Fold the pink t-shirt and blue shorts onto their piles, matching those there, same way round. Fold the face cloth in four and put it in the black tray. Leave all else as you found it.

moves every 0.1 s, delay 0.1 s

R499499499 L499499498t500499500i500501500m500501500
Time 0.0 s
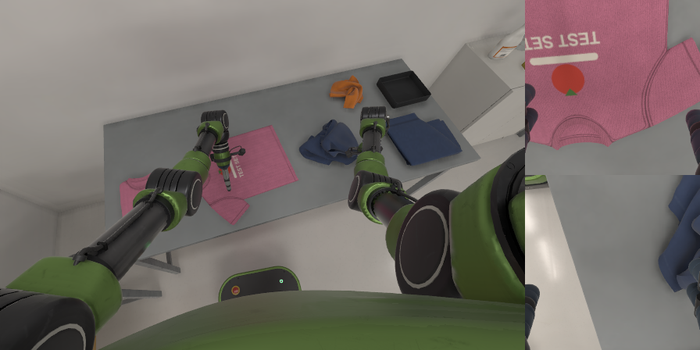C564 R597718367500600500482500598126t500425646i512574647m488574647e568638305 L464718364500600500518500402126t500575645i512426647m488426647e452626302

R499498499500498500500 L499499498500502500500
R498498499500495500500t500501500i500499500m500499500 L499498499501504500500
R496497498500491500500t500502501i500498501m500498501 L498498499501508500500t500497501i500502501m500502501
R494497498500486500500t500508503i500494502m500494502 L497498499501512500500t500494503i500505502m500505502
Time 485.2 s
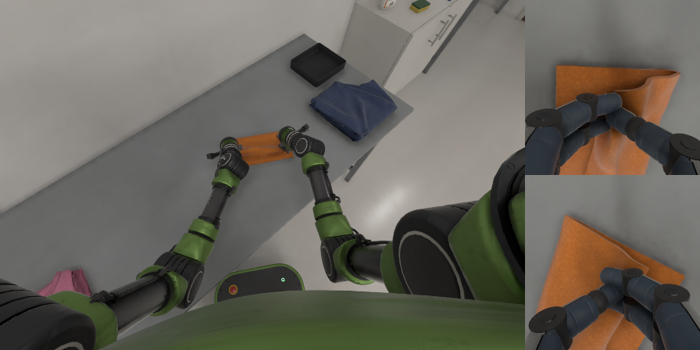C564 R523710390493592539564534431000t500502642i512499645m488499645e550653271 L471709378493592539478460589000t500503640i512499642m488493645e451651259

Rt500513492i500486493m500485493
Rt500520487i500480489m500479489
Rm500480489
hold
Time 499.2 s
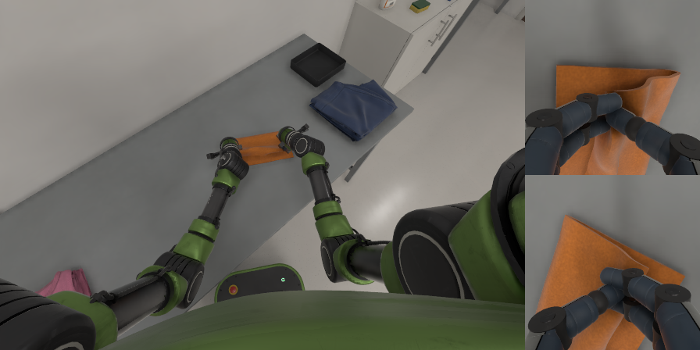C564 R523710390493592539564534431000t500503641i512498644m488497645e550653271 L471709378493592539478460589000t500503640i512499642m488493645e451651259

hold
Rt500496502i500503501m500504501
Rt500494503i500505502m500505502
Rt500494503m500505502
Rt500503499i500495498m500494498
Rt500512493i500487493m500486493
Rt500519487i500481489m500480488
Rt500519487
Rt500519488i500482490m500482489
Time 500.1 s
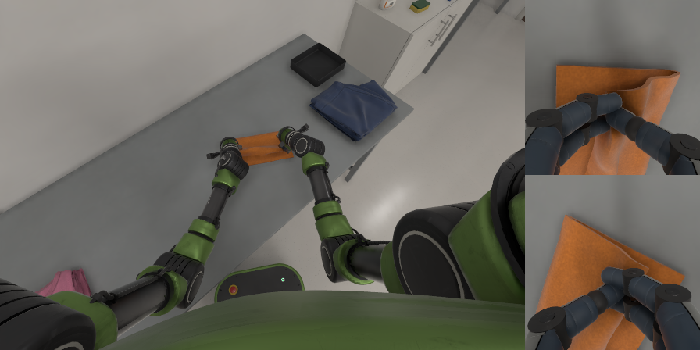C564 R523710390493592539564534431000t500503641i512498644m488498645e550653271 L471709378493592539478460589000t500503640i512499642m488493645e451651259

Ri500483490
Rt500496502i500503501m500504501
Rt500491504i500507503m500507503
Rt500492503i500506502m500506502
Rt500506497i500493497m500492497
Rt500515490i500484491m500483491
Rt500519487i500481489m500480488
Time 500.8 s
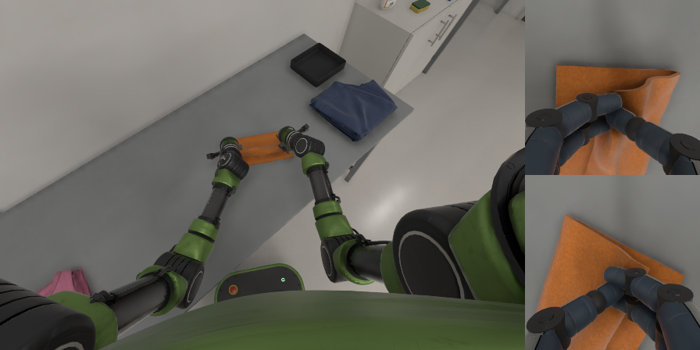C564 R523710390493592539564534431000t500502641i512501646m488500646e550653271 L471709378493592539478460589000t500503640i512499642m488493645e451651259

Rm500481489
Rt500519488i500483490
hold
Rt500498501i500502500m500502500
Rt500493503i500506502m500506502
R500498500499501500500
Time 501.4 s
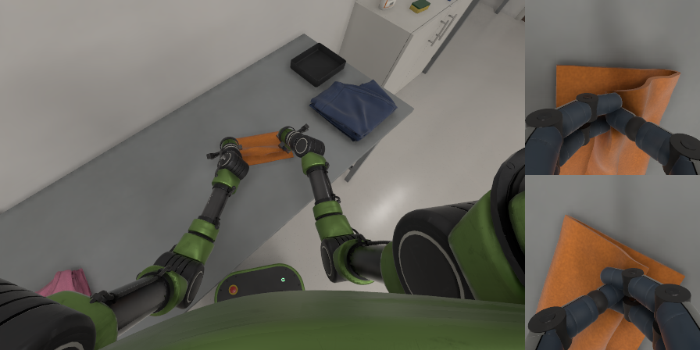C564 R523710390493592539564534431000t500502641i512500645m488499645e550653271 L471709378493592539478460589000t500503640i512499642m488493645e451651259

R500497500498501500500t500503499i500495498m500495498
R499495502496502500500t500500501i500497499m500497499
R498494502494503500500t500495502i500502500m500502500
R498492503492504500500t500483503i500513501m500514501
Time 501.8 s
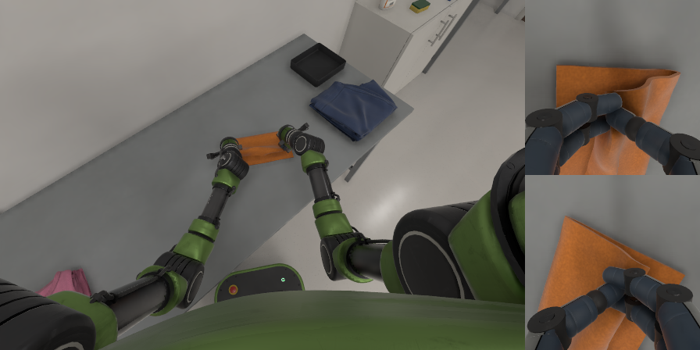C564 R523709391494593535562531428000t500502642i512501645m488500646e550652273 L471709378493592539478460589000t500503640i512499642m488493645e451651259

R498492504491505500500t500489503i500506501m500507501
R498493505490505500500t500482504i500514502m500514502
R498495504490506500500t500491503i500507502m500507502
R498496505490506500500t500488501i500512501m500512501
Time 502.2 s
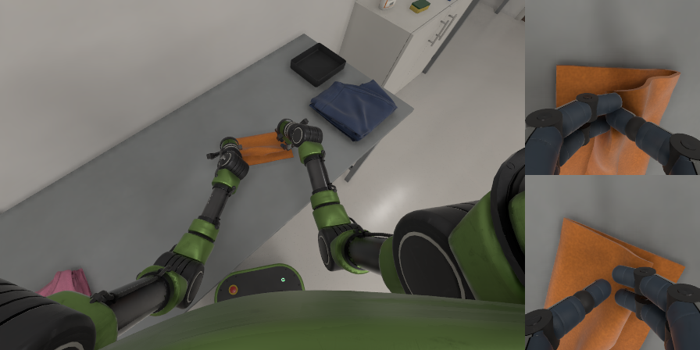C564 R522707392495596526559524423006t500488644i512511646m488511647e549651277 L471709378493592539478460589000t500503640i512499642m488493645e451651259

R497497505490507499500t500497501i500504500m500504500
R497498506489507499500t500490501i500510500m500510500
R496499506488507498500t500498500i500502499m500502499
R496500506488507498500t500491500i500510500m500509500
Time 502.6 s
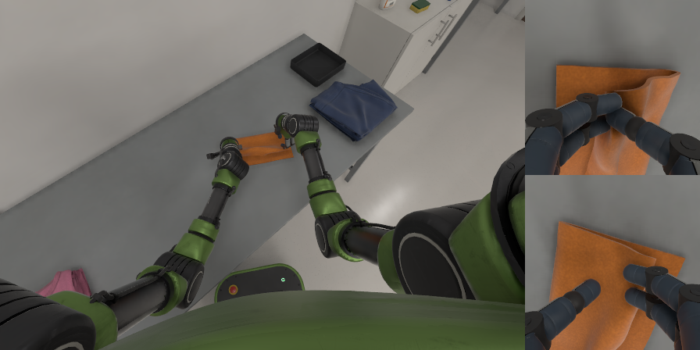C564 R521706394497599514552514416024t500479646i512519647m488520647e547650284 L471709378493592539478460589000t500503640i512499642m488493645e451651259

R496500506489507498500t500499500i500502500m500502500
R497500506490506499500t500491500i500509500m500510500
R498500505492505499500t500498500i500502500m500502500
R499501503494503499500t500493500i500507500m500507500
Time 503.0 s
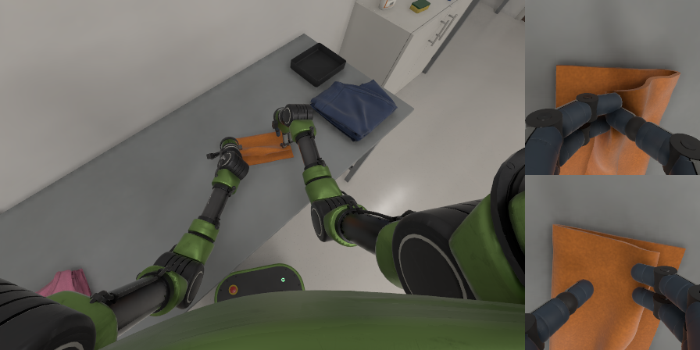C564 R520707396500600500545500411038t500472646i512527647m488527647e545645295 L471709378493592539478460589000t500503640i512499642m488493645e451651259

R499504501497502499500
R499507500
R499511499
R500509499500500500500t500499500
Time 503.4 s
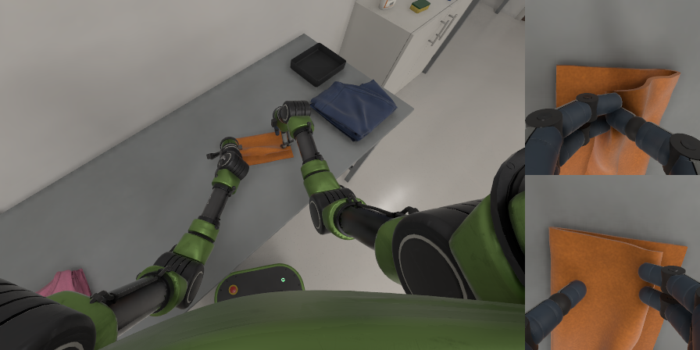C564 R520709396501600497543497410046t500468646i512531647m488531647e544644297 L471709378493592539478460589000t500503640i512499642m488493645e451651259

R500505499
hold
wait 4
R500500499
R500501499
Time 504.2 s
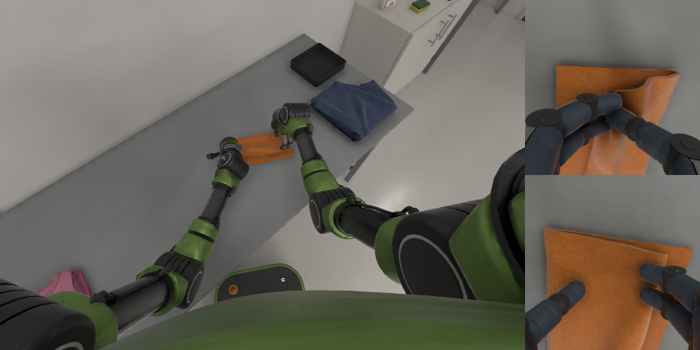C564 R520711396501600497543497410047t500467646i512531647m488531647e544644298 L471709378493592539478460589000t500503640i512499642m488493645e451651259

hold
R500501499
hold
R500501499
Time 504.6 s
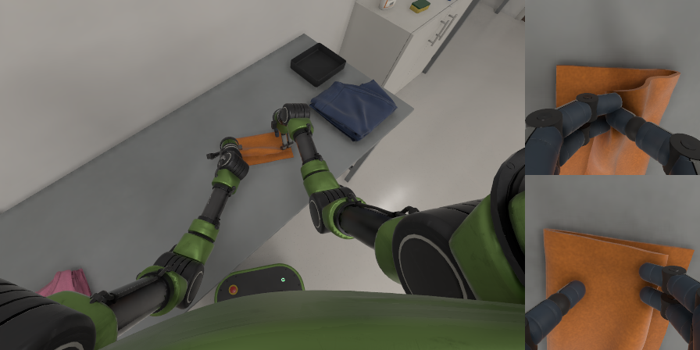C564 R520711396501600497543497410047t500467646i512531647m488531647e544644298 L471709378493592539478460589000t500503640i512499642m488493645e451651259

hold
R499501499
R499501499
R499501499t500502500i500499500m500498500
